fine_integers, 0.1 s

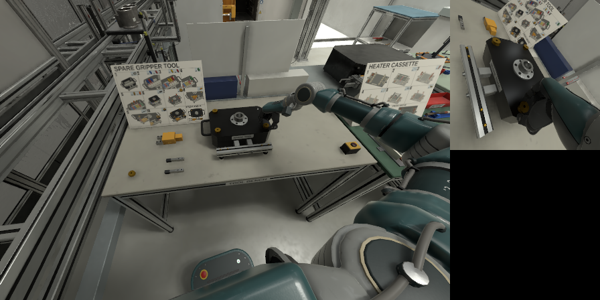R 553 -350 953, 0 2 -100, 86 51 1, 16, tips 13 25 124, 16 67 125, 7 45 70, -10 42 62, -22 40 56. Base. Head -17 52. Camera 124 -27 1421, 59 -18 -79, -29 -96 0
55273,-34974,95342,-15459,-27214,-321,1575,1309,2525,12414,1562,6713,12524,661,4486,7009,-1026,4163,6244,-2177,4021,5598,0,0,0,-2947,9083

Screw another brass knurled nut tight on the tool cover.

55234,-34923,95286,-15459,-27211,-331,1212,9,2925,12414,2862,6413,12524,657,4481,7012,-1030,4163,6263,-2102,4030,5506,17,-8,0,-2944,9081
